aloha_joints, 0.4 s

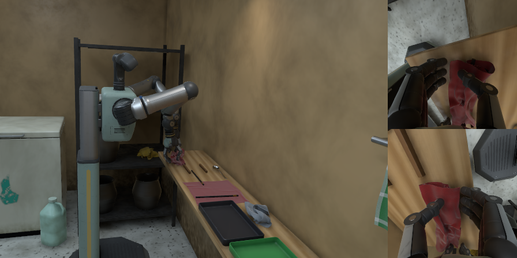R joints 113 3 -117 123 -61 -4 37, 389 5 31, 18 0 -98, -97 19 -18, 32, tips 0 -25 145, 23 24 147, 0 24 147, -23 25 147. L joints 114 42 -127 123 -63 4 -32, 433 213 25, 0 -1 -100, 94 -33 0, 20, tips 0 20 144, 23 -19 146, 0 -19 146, -23 -19 146. Torso joints 709. Base. Camera -91 -1903 691, 29 93 -23, 96 -29 6
[1.983, 0.729, -2.214, 2.155, -1.102, 0.064, -0.564, 0.16, 0.000, 0.020, 0.144, 0.023, -0.019, 0.146, 0.000, -0.019, 0.146, -0.023, -0.019, 0.146, 1.967, 0.054, -2.040, 2.151, -1.069, -0.063, 0.649, 0.25, 0.000, -0.025, 0.145, 0.023, 0.024, 0.147, 0.000, 0.024, 0.147, -0.023, 0.025, 0.147, 0.709, 0.000, 0.000, 0.000]

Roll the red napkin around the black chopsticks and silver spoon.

[1.959, 0.724, -2.219, 2.143, -1.089, 0.042, -0.570, 0.14, 0.000, 0.019, 0.145, 0.023, -0.017, 0.146, 0.000, -0.017, 0.146, -0.023, -0.017, 0.146, 1.948, 0.037, -2.059, 2.152, -1.068, -0.112, 0.662, 0.26, 0.000, -0.026, 0.145, 0.023, 0.024, 0.147, 0.000, 0.025, 0.147, -0.023, 0.025, 0.147, 0.709, 0.000, 0.000, 0.000]
